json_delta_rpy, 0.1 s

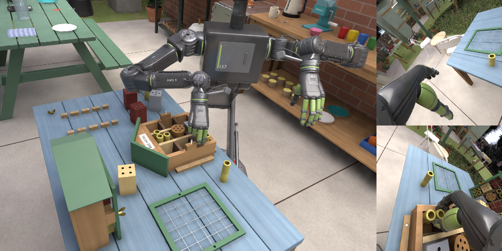R 454 -156 95, -4 3 -100, 100 -3 -4, 21, tips 15 30 125, 21 66 126, 4 67 126, -10 40 67, -22 39 60. L 500 163 267, 0 0 -100, -100 0 0, 96, tips 15 12 123, 21 -106 124, 4 -106 125, -13 -107 122, -28 -104 102. Base. Camera 1280 -285 771, -80 7 -60, 3 100 8

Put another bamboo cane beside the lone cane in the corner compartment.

{"right": {"grip": 0.20, "thumb": {"thumb_x": 0.4, "thumb_y": -5.0, "thumb_z": 0.9}, "index": {"index_x": 0.3, "index_y": -2.2, "index_z": -1.0}, "middle": {"middle_x": 0.2, "middle_y": -0.9, "middle_z": -1.0}}}
